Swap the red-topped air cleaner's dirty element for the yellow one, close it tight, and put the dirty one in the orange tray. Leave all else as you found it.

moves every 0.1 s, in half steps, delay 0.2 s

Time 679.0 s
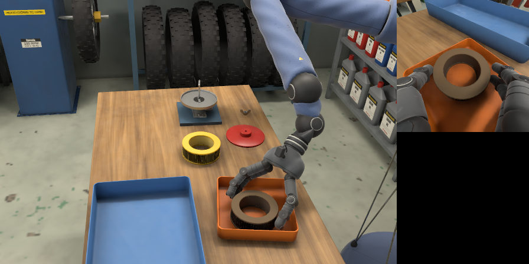C534 R546690445446561442427500569132t500422677i515576679m485576678e556593592

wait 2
R503474497
R503448497t500495500i500505500m500505500
R502426498t500493500i500508500m500507500
R500414500500504500500m500506500e515434501
R498408511500510500500e518424498
R494412526500514500500e523424501
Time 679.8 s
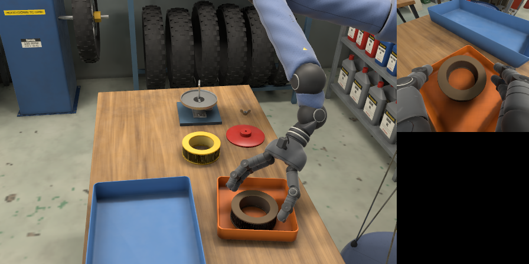C534 R546679445446561442427500569143t500417677i515582678m485582678e558582593

R484436555502516502500
R475460579502516502500
R470482593500516500500
R469494597500518500500e524502579
R468498595500518502500e525502574
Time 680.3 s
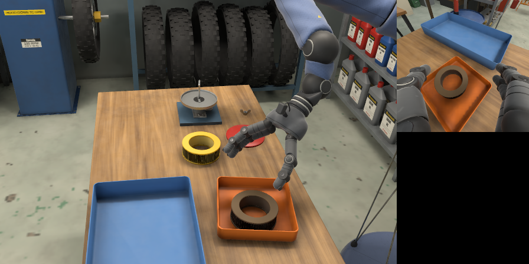C534 R542662459438560449437500577146t500415677i515584678m485583678e565571604

R472496592500516502500e527508576
R472498592500516500500e530512579
R471498597502518500500
R471498597502518502500
R470498593500516502500
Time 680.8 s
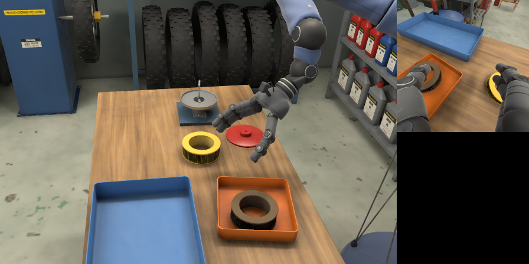C534 R532662485431560459449501586146t500415677i515584678m485583678e572572624

R470504593500516500500e538524578
R471512591500516500500e536526568
R476528575500512502500e530538561
R482546557502508502500
R491550533
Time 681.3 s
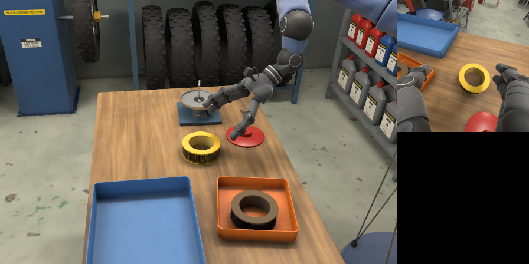C534 R523664510426560469462501592146t500415677i515584678m485583678e582578643

R499544513500502500500
R502526502
hold
hold
hold
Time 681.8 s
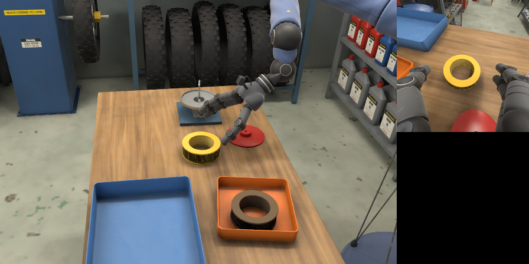C534 R521675517425560471464500593146t500415677i515584678m485583678e582586647

R488524494
R473550490e489538498
R466560487e487542495
R470554486t500504500i500497500m500496500e489542496
R479542490t500505500i500491500e494538501
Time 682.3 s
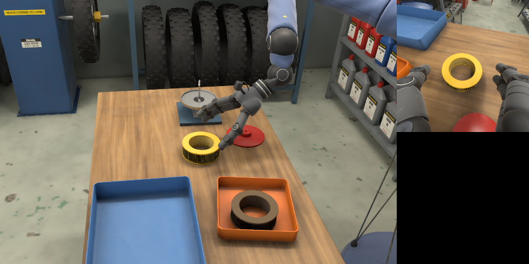C534 R517682515425560472465500594146t500415677i515584678m485583678e580591645

R486530493i500496500m500496500e496526501
R493514495t500502499i500497499m500496499e499520504
Rt500502499i500498499m500496499e501512506
Rt500502500m500497500
Rt500503500i500495500m500495500
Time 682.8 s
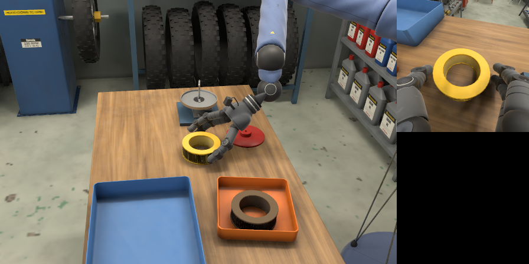C534 R512691514425560472465500594133t500421677i515577678m485577678e578596644

Rt500504500i500494500m500494500
Rt500504500i500494500
Rt500503500i500494500m500494500
Rt500503500i500494500m500494500
Rt500501500i500494500m500494500
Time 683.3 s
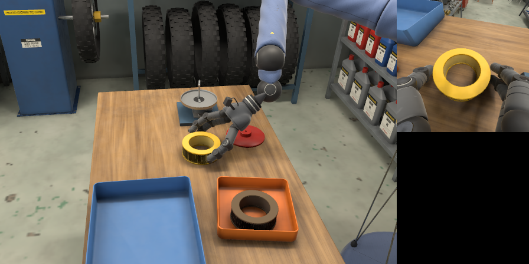C534 R512691514425560471464500593121t500426677i515569678m485570678e578596644

Ri500498500m500499500
Rt500506501i500496501m500496501
Rt500512502i500493501m500493501
Rt500514502i500490501m500490501
hold
Rt500515501i500488501m500488501
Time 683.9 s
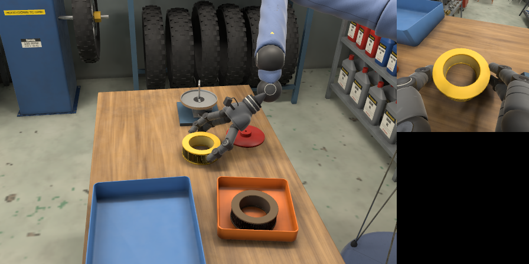C534 R512691514425560471464500593115t500428677i515566678m485565678e578596644

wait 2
R502474498500502502500
R503446497500504502500
R503420495500508500500
R503404495500510500500e499434476
R503392497502510500500e502420473
R502386502502512500500e507420478
